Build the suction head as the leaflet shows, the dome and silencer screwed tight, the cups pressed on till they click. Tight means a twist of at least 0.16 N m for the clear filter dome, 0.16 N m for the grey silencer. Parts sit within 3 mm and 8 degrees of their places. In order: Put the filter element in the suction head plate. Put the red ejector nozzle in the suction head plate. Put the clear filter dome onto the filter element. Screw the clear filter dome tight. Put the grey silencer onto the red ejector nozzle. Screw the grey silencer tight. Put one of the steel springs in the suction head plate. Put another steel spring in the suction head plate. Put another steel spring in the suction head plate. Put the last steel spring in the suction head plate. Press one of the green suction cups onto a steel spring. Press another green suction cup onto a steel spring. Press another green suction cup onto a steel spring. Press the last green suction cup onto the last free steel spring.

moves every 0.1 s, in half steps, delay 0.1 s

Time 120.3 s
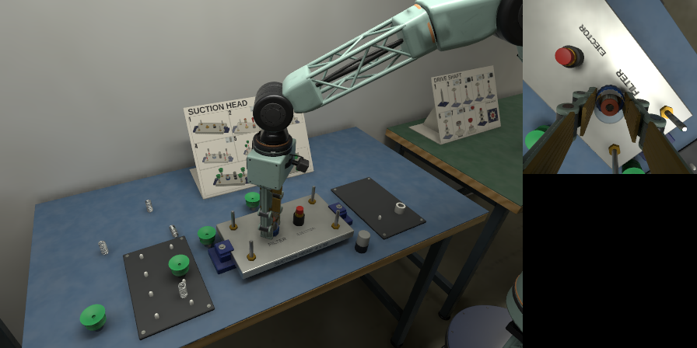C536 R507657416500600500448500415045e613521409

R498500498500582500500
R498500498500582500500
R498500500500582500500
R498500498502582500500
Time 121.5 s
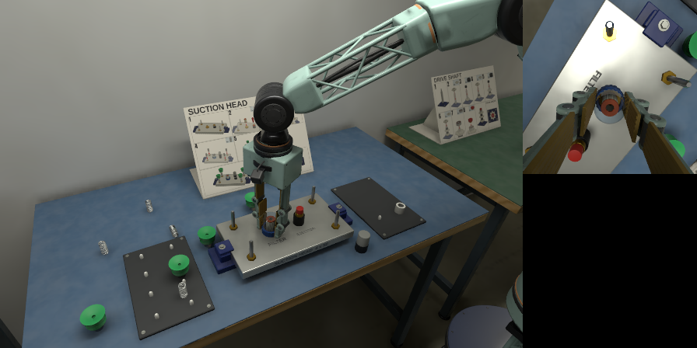C536 R507657416500600500425500567045e613521409

R498500500500582500500
R498500500500572500513
R500500498500544500500
hold
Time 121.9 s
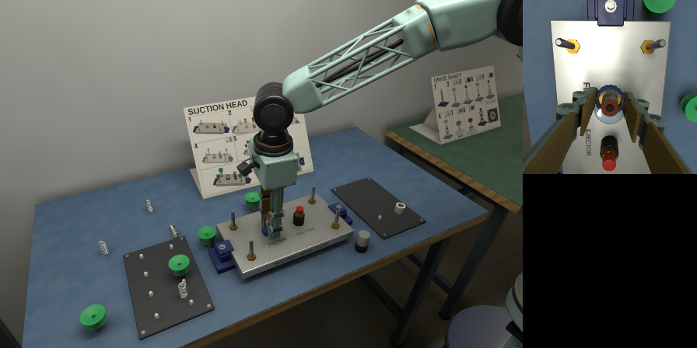C536 R507657416500600500474500597045e613521409

R500500500
hold
hold
hold
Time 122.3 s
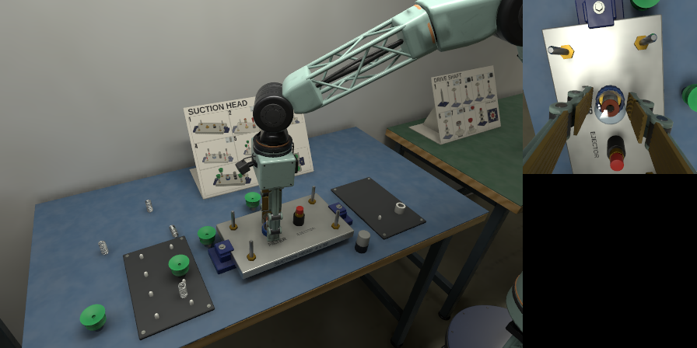C536 R507657416500600500481500598059e612521409

hold
R500500500500466500500
R500500500500434500500
R500500500500418500500
R500500500500416500500
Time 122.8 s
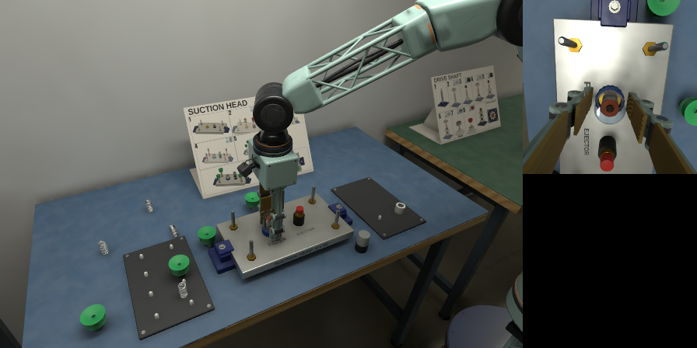C536 R507657416500600500452500588059e613521409

R500500500500418500500
R500500500500418500500
R500500500500418500500
R500500500500418500500
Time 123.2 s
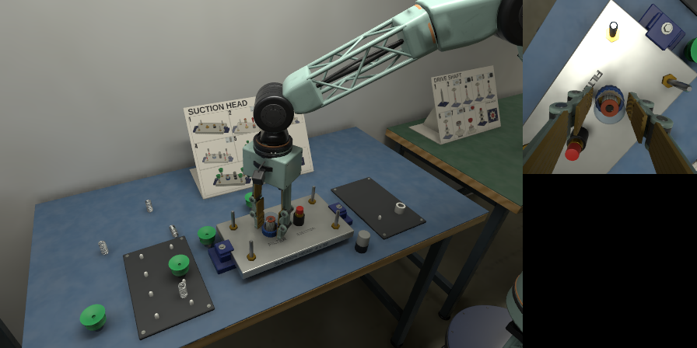C536 R507657416500600501414500550059e613521408

R500500500500418500500
R500500500500418500500
R500500500500418500500
R500500500500420498500
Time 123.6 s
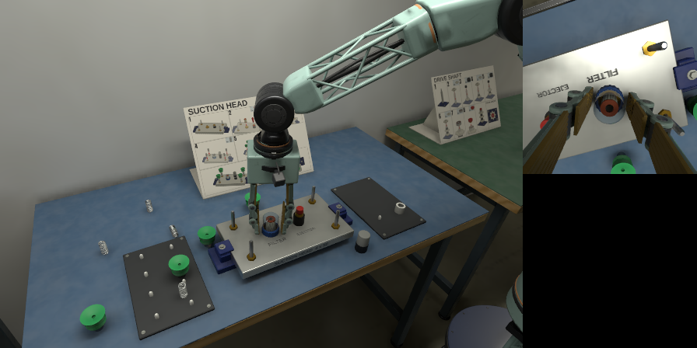C536 R507657416500600500401500484059e613521408

R500500500500420498500
R500500500500418500500
R500500500500418500500
R500500500500418500500
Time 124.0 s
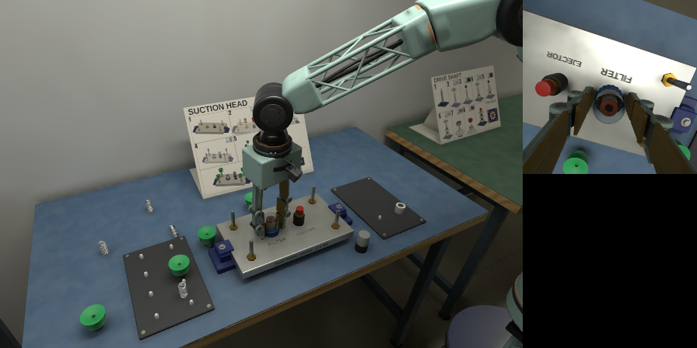C536 R507657416500600500423500436059e613521409

R500502500500418500500
R500500500500418500500
R500498500500418500500
R500500500500418500500
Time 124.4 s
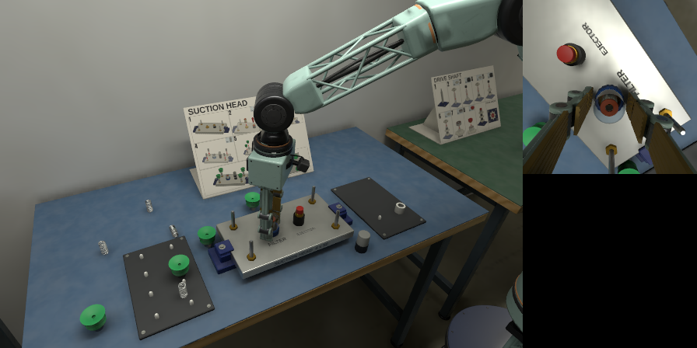C536 R507657416500600500474500404059e613521408

R500500500500418500500
R500500500500418500500
R500500500500418500500
R500500500500418500500
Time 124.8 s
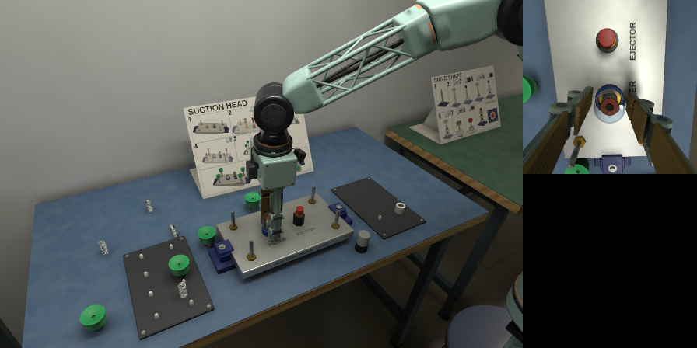C536 R506657416500600500534500406059e613521409

R500500500500420500500
R500500500500420500500
R500500500500418500500
R500502500500418500500
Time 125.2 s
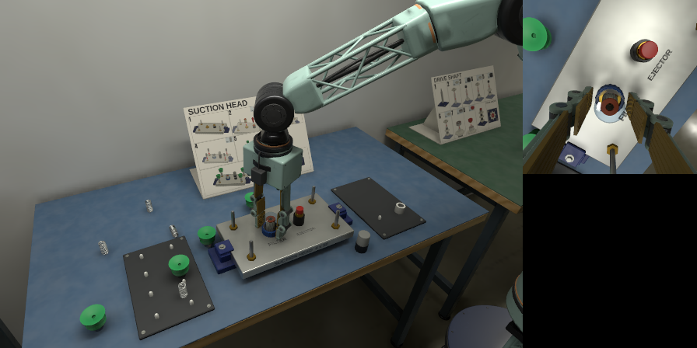C536 R507657416500600500581500442059e613521409

R500500500500418500500
R500498500500418500500
R500500500500418500500
R500502500500418500500
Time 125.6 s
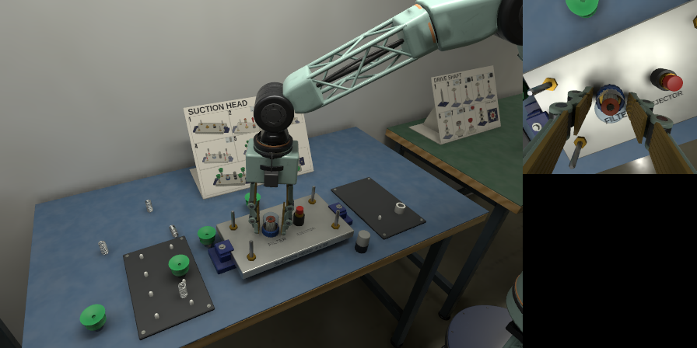C536 R507657416500600500600500499059e613521409

R500500500500418500500
R500500500500420500500
R500500500500420500500
R500500500500418500500
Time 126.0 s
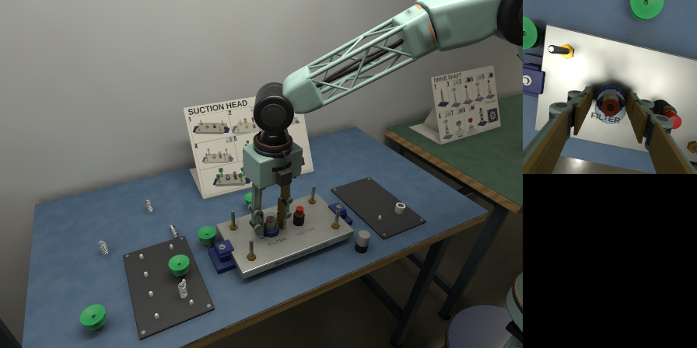C536 R507657416500600500578500563059e613521409

R500500500500418500500
R500500500500428500478
R500500500500456500500
R500500500500484500500
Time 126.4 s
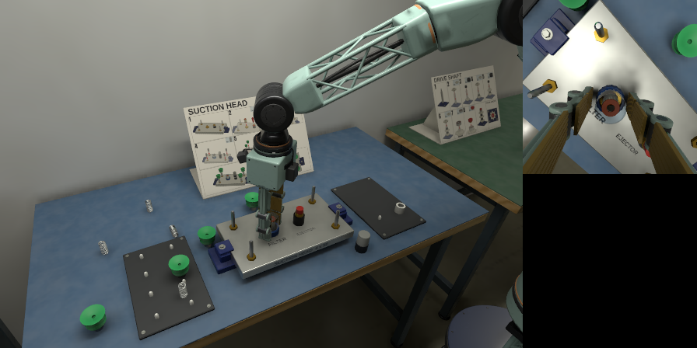C536 R507657416500600500533500594058e613521409

hold
hold
hold
hold
R500500500500534500500
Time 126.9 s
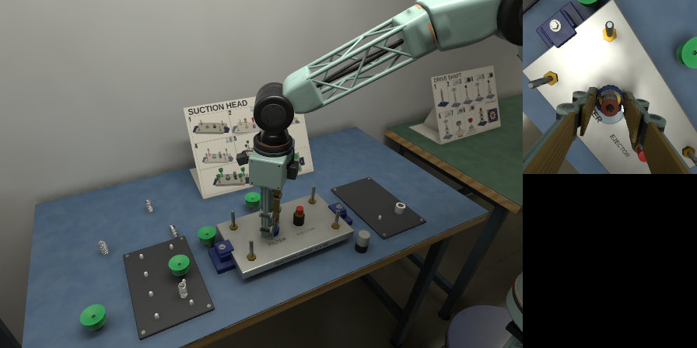C536 R507657416500600500531500595045e613521409

R500500500500568500500
R500500498500582500500
R500500498500582500500
R500500498500582500500
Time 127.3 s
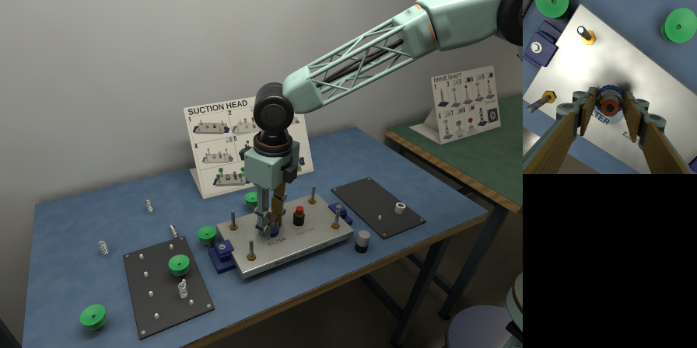C536 R507657416500600500565500576045e613521409

R500500498500584500500
R500500498500584500500
R500500498500582500500
R500500498500582500500
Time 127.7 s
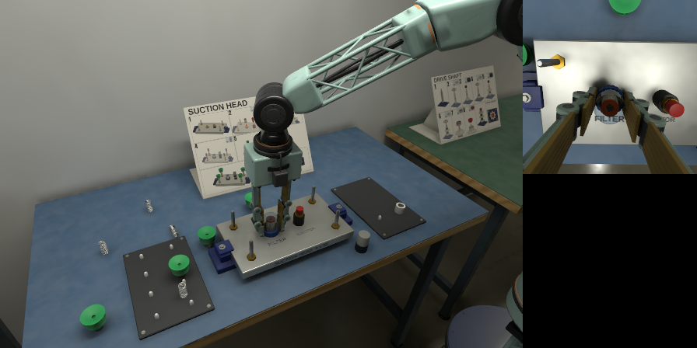C536 R507657416500600500597500524045e613521409

R500500498500582500500
R498500498500582500500
R498500498500582500500
R498500498500582500500
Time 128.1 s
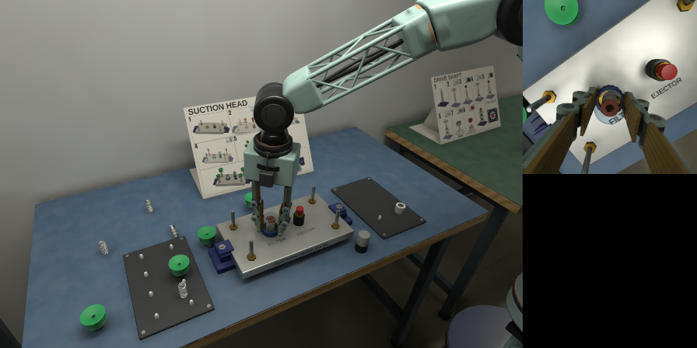C536 R507657416500600500591500458045e613521409

R498500498500582500500
R498500498500582500500
R498500498500582500500
R498500498500582500500
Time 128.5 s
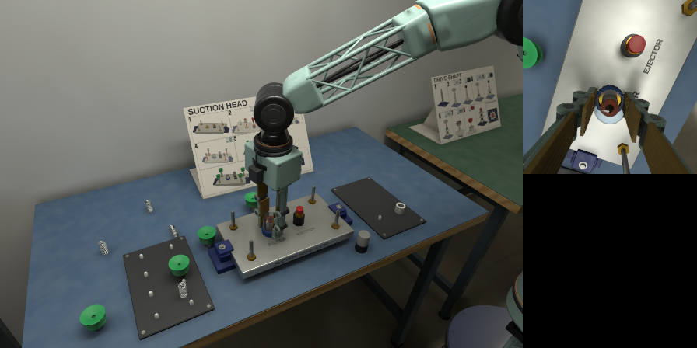C536 R507658416500600500556500417045e613521409

R498500498500582500500
R498500498500582500500
R498500498500582500500
R498500498500582500500
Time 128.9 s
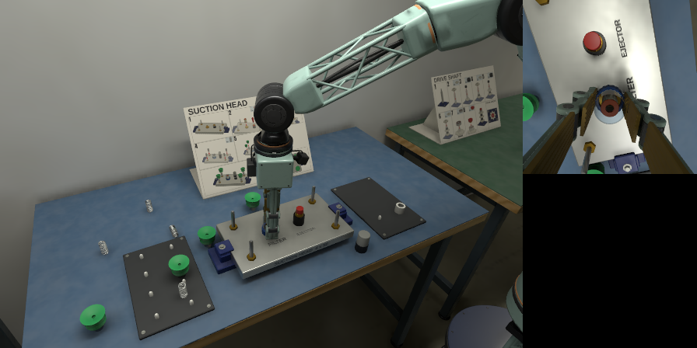C536 R507658416500600500492500400045e613521409

R498500498500582500500
R498500498500584500500
R498500498500584500500
R498500500500582500500
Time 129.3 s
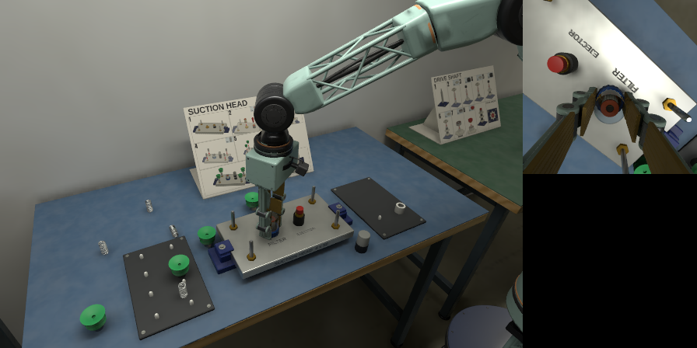C536 R507658416500600500442500419045e613521409

R498500500500582500500
R498500500500582500500
R498500498500582500500
R498500498500582500500
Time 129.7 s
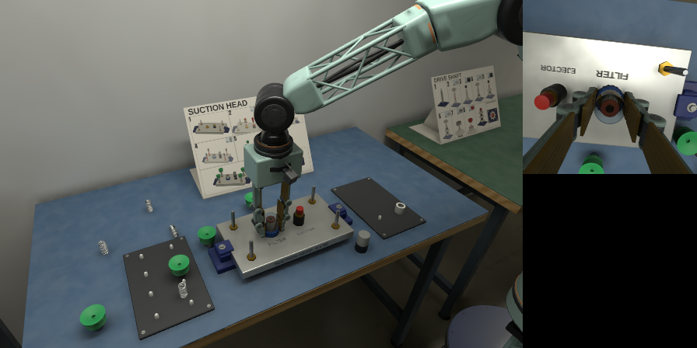C536 R507658416500600500406500467045e613521409

R498500500500582500500
R498500500500582500500
R498500500500582500500
R498500500500582500500
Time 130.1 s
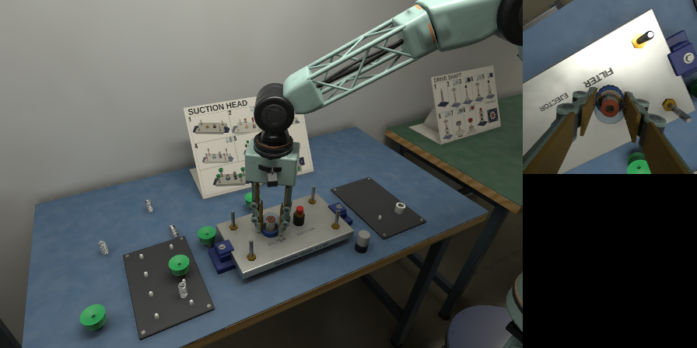C536 R507658416500600500404500527045e613521409

R498500500500584500500
R498500500500584500500
R500500500500582500500
R500500500500582500500
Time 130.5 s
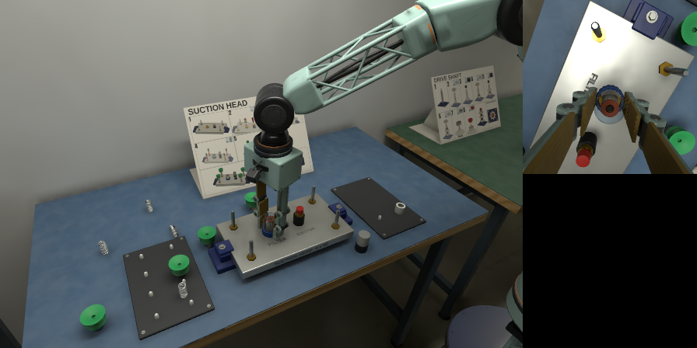C536 R507658416500600500437500577045e613521409

R500500500500572500513
R500500500500544500500
hold
hold
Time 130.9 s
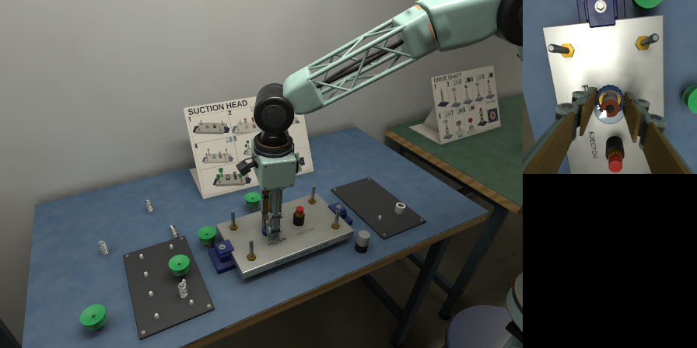C536 R507658416500600500482500598058e613521409

hold
hold
hold
R500500500500466500500
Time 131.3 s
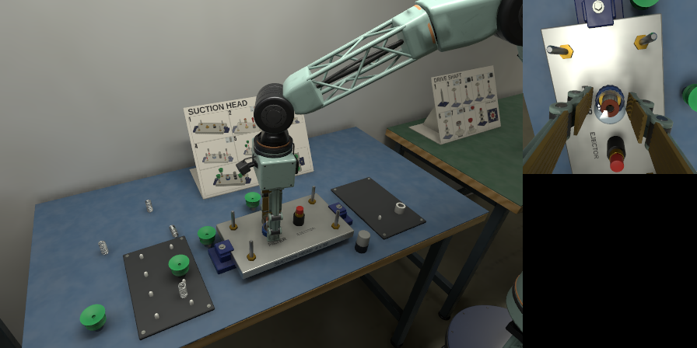C536 R507658416500600500481500598058e613521409

R500500500500434500500
R500500500500418500500
R500500500500418500500
R500500500500418500500
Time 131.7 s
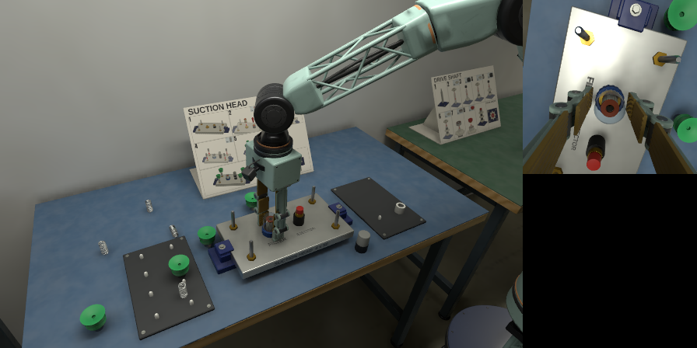C536 R507658416500600500439500579058e613521409

R500500500500418500500
R500500500500418500500
R500500500500418500500
R500500500500420500500
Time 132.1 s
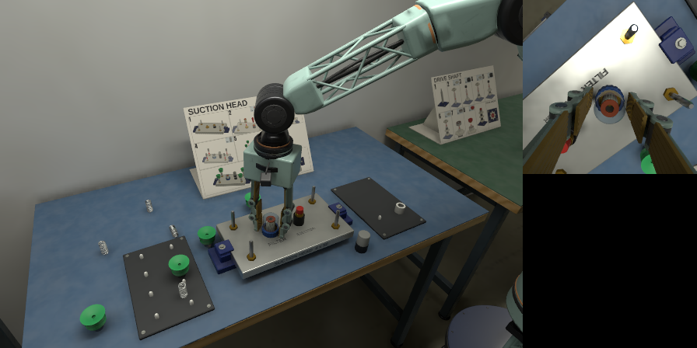C536 R507658416500600500405500530058e613521409

R500500500500420498500
R500500500500418498500
R498500500500418500500
R500500500500418500500
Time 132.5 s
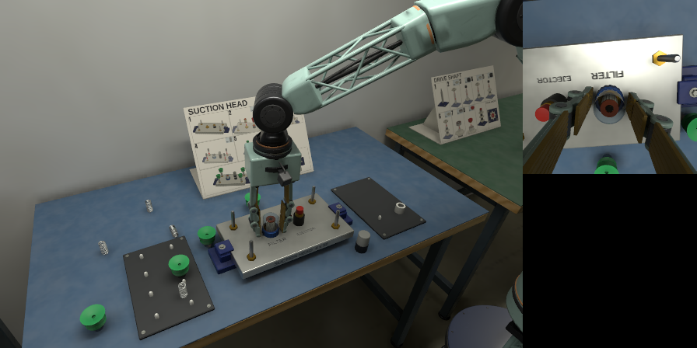C536 R507658416501600500404501470058e612522409

R500500500500420500500
R500500500500420500500
R500498500500418500500
R500500500500418500500
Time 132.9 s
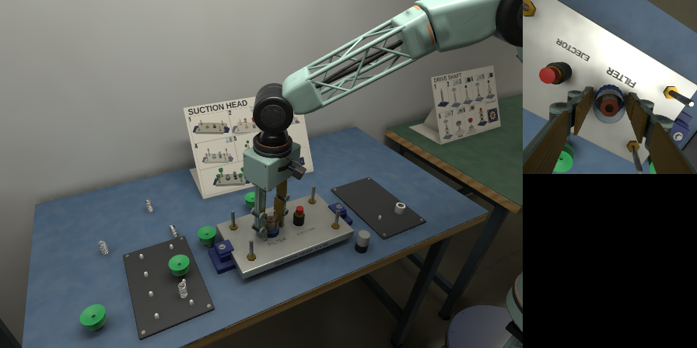C536 R507658416500600500444500417058e612521409

R500500500500418500500
R500500500500420500500
R500500500500420500500
R500500500500418500500
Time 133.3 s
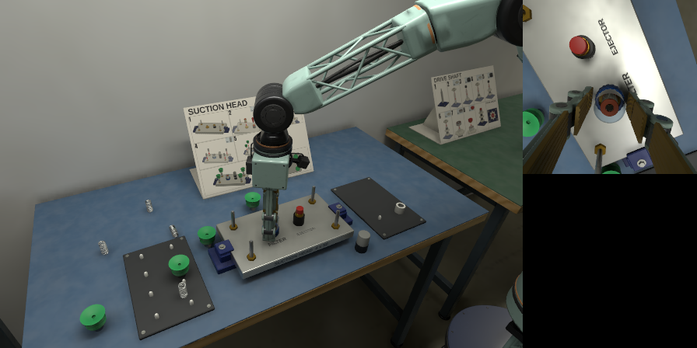C536 R507658416500600500501500400058e612521409

R500500500500418500500
R500500500500418500500
R500500500500418500500
R500500500500418500500
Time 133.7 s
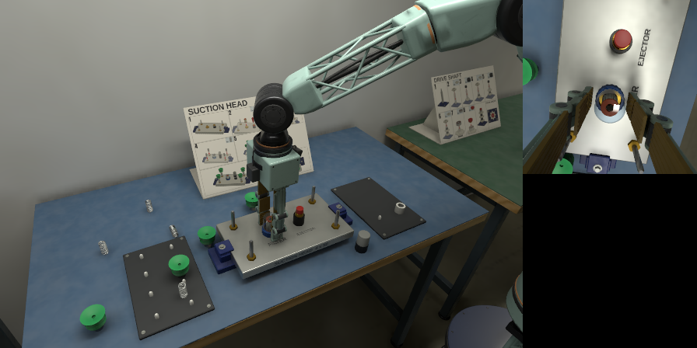C536 R507658416500600500552500415058e612521409

R500500500500420500500
R500500500500420500500
R500500500500418500500
R500500500500418500500
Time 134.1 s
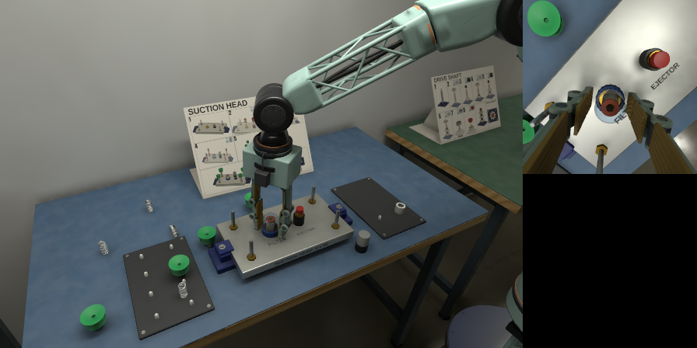C536 R507658416500600500591500460058e612521409

R500500500500418500500
R500500500500422500478
R500500500500446500500
R500500500500476500500
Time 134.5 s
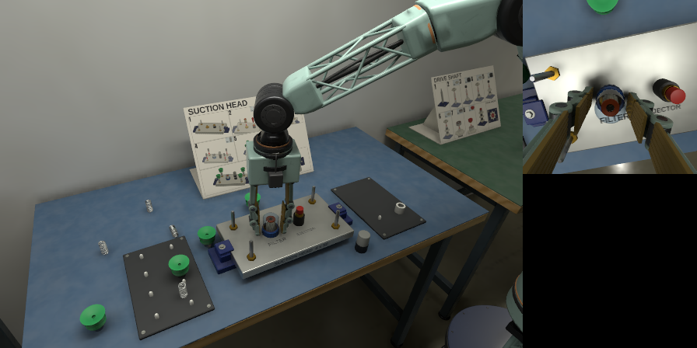C536 R507658416500600500599500517058e613521409

R500500500
hold
hold
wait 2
R498500500500534500500
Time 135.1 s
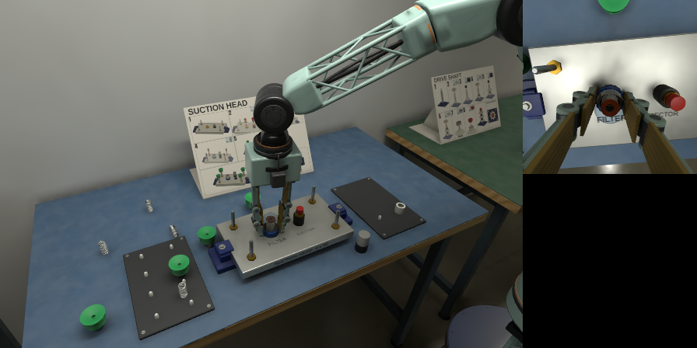C536 R507658416500600500598500522045e613521409

R498500500500568500500
R498500500500582500500
R498500500500582500500
R498500500500584500500
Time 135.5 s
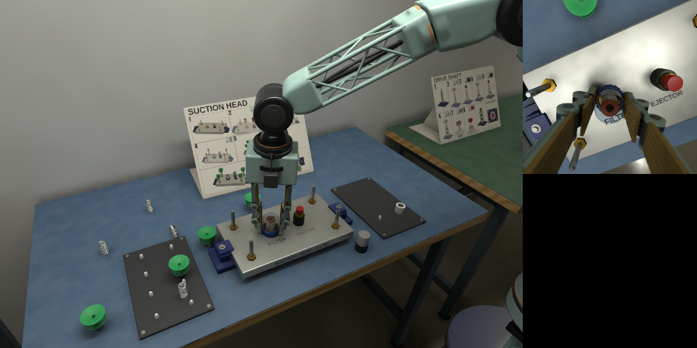C536 R507658416500600500599500484045e612522409

R500500500500584500500
R500500500500584500500
R500500500500584500500
R500500500500582500500
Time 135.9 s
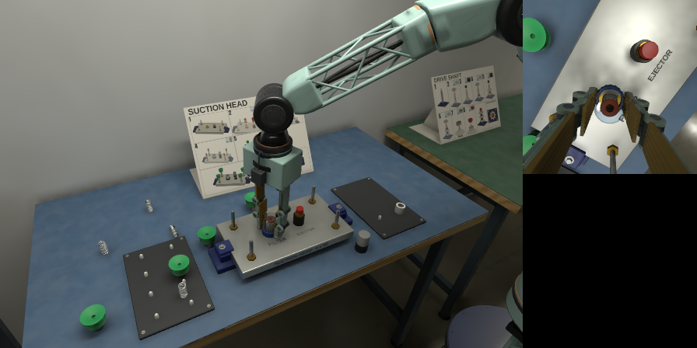C536 R507658416500600500571500430045e612522409

R500500500500582500500
R500500500500578500500
R500500498500568500500
R500500498500560500500
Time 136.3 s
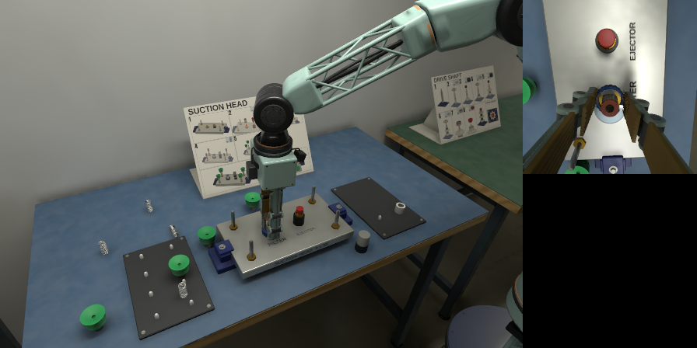C536 R507658416500600500519500402045e612521409

R500500498500556500500
R500500500500556500500
R500500500500558500500
R500500498500560500500
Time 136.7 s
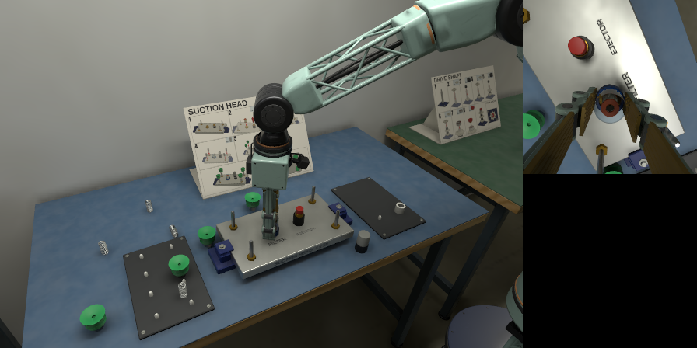C536 R507658416500600500479500402047e612521409

R500500498500558500500
R500500498500552500500
R500500498500530500500
hold
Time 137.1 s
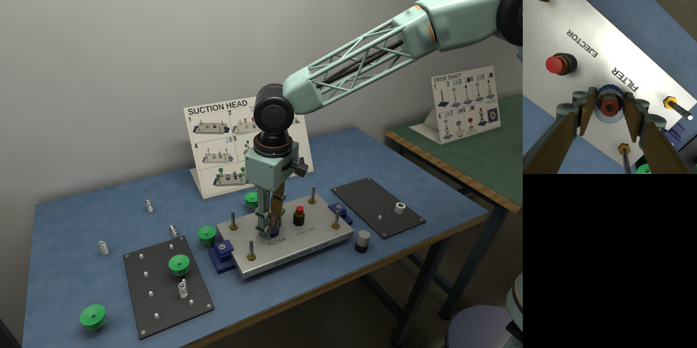C536 R507658416500600500444500417046e613521409

hold
R500500498500506500518
hold
hold
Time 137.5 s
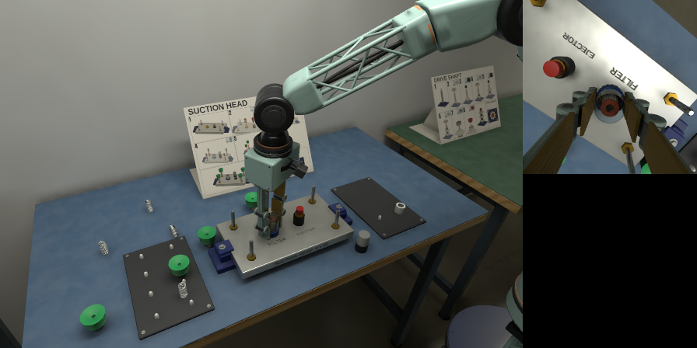C536 R507658416500600501441501419046e613521409

hold
hold
R500484500
R500464500
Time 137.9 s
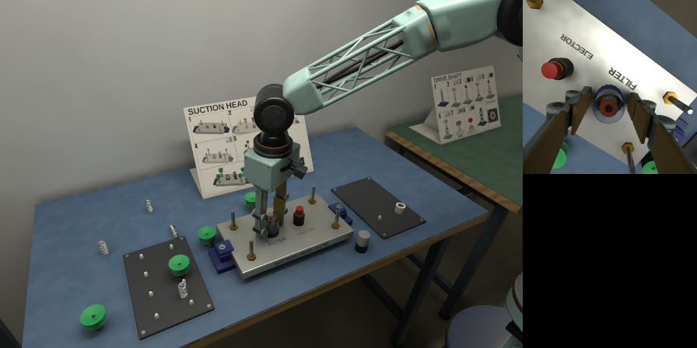C536 R507658416500600501439501421064e613521408

R500440500
R500428502
R522428500500486498500
R550438497500468498494
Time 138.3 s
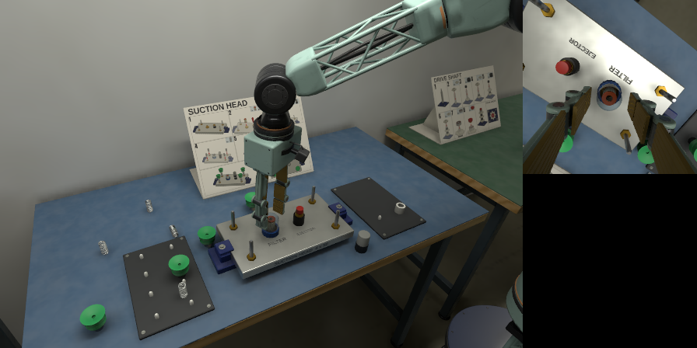C536 R507645416499600501440500420064e616517408

R564460494500452500500
R562478495500444500500
R556494496500440498500
R554500496499436496500
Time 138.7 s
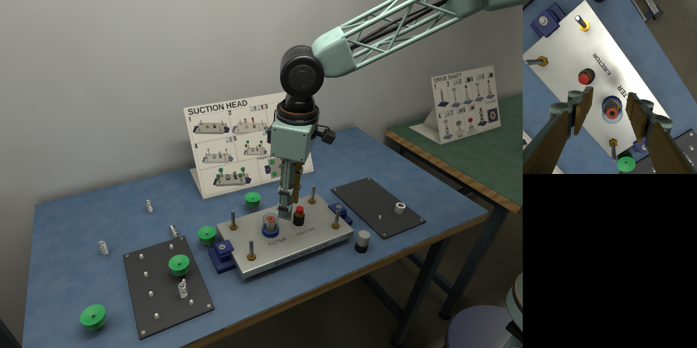C536 R521638415498600500477500403058e629504407

R552500494499436496500
R550502495499438496500
R550500495500438498500
R552500496500438498500
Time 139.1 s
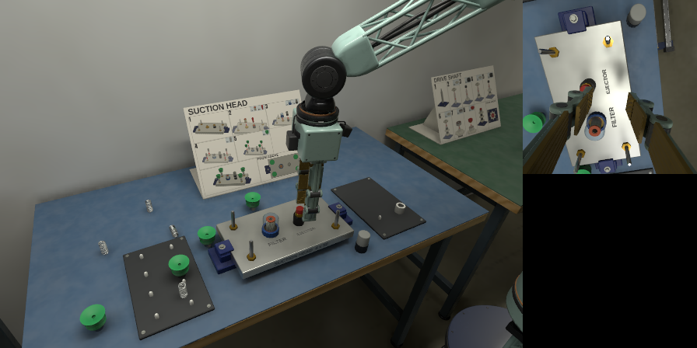C536 R530638414499600500518500402058e635499407

R552502496502438498500
R552504496502438498500
R552502494500438498500
R552502496500438498500
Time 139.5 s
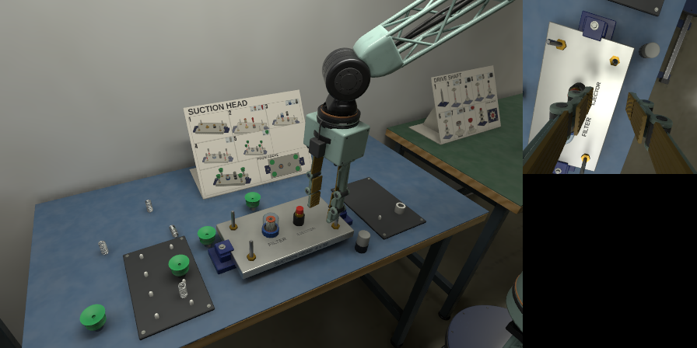C536 R541638413499600500561501420058e642494406

R552504496500438498500
R552506496500440498500
R550508497500438498500
R550510495502438498500
